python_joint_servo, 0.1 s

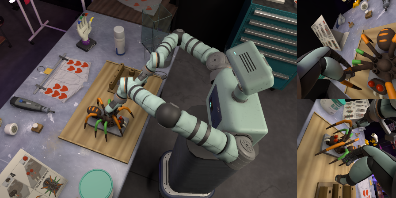R joints 53 65 -40 127 89 -92 54, 429 -183 1171, 10 -15 -98, 78 62 -2, 36, tips 13 15 104, 20 64 106, 6 63 105. L joints 117 10 -119 62 127 -86 130, 550 -14 1160, -6 4 -100, -79 -61 3, 2, tips 13 -29 105, 13 -50 106, 5 -37 54. Torso joints 402. Base. Camera 401 546 2173, -2 -55 -83, -100 -3 5
right.servo_j([0.924, 1.132, -0.706, 2.222, 1.556, -1.599, 0.945])
right.gripper.move(0.036)
right.move_thumb(0.013, 0.015, 0.104)
right.move_index(0.020, 0.064, 0.106)
right.move_middle(0.006, 0.063, 0.105)
left.servo_j([2.045, 0.183, -2.073, 1.079, 2.218, -1.508, 2.273])
left.gripper.move(0.002)
left.move_thumb(0.013, -0.029, 0.105)
left.move_index(0.013, -0.050, 0.106)
left.move_middle(0.005, -0.037, 0.054)
torso.move(0.402)
base.move(0.000, 0.000, 0.000)

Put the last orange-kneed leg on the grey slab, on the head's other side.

right.servo_j([0.923, 1.134, -0.705, 2.225, 1.556, -1.598, 0.946])
right.move_middle(0.006, 0.064, 0.105)
left.servo_j([2.015, 0.154, -2.089, 1.067, 2.190, -1.493, 2.291])
left.gripper.move(0.000)
left.move_thumb(0.014, -0.037, 0.103)
left.move_index(0.014, -0.042, 0.103)
